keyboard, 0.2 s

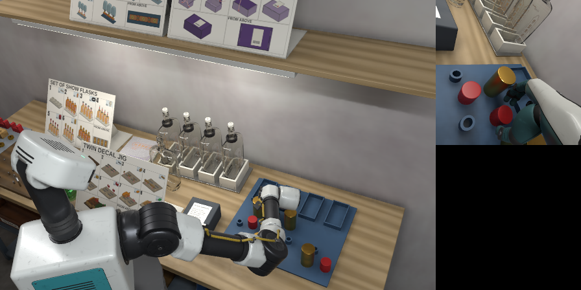R 112 1273 1072, 0 100 0, -21 0 98, 47, tips 15 16 124, 24 78 126, 7 78 125, -10 40 66, -21 39 60. Base. Camera 1328, -5 65 76, 100 8 0

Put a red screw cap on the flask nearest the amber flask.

> f4 x1
